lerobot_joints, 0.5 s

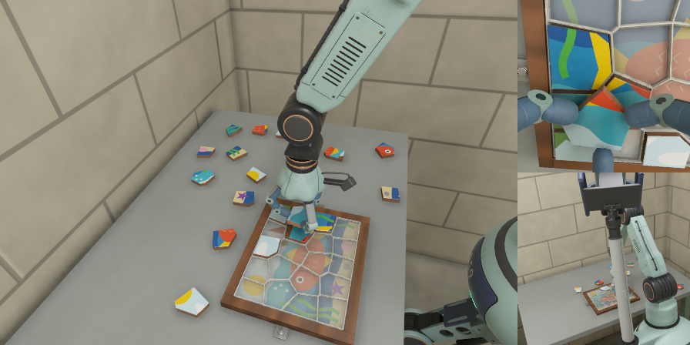R joints 1 27 117 -1 28 -64, 417 -7 48, 0 -1 -100, 43 90 -1, 42, tips 0 -31 133, 23 13 132, -25 14 133. Torso joints 276. Base. Camera 315 467 580, 29 -71 -64, -94 -33 -5
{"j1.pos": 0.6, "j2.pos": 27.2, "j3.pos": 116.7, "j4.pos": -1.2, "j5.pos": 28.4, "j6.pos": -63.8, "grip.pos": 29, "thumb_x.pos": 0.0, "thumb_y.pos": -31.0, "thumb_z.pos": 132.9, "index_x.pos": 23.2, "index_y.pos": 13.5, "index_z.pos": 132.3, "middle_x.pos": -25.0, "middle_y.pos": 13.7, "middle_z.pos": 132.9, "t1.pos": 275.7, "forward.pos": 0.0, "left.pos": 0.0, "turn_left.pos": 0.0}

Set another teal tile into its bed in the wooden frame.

{"j1.pos": -12.8, "j2.pos": 29.8, "j3.pos": 112.8, "j4.pos": -3.7, "j5.pos": 29.8, "j6.pos": -76.8, "grip.pos": 19, "thumb_x.pos": 0.0, "thumb_y.pos": -26.7, "thumb_z.pos": 130.6, "index_x.pos": 15.9, "index_y.pos": 11.9, "index_z.pos": 129.2, "middle_x.pos": -16.6, "middle_y.pos": 9.0, "middle_z.pos": 128.6, "t1.pos": 275.7, "forward.pos": 0.0, "left.pos": -0.1, "turn_left.pos": 0.0}
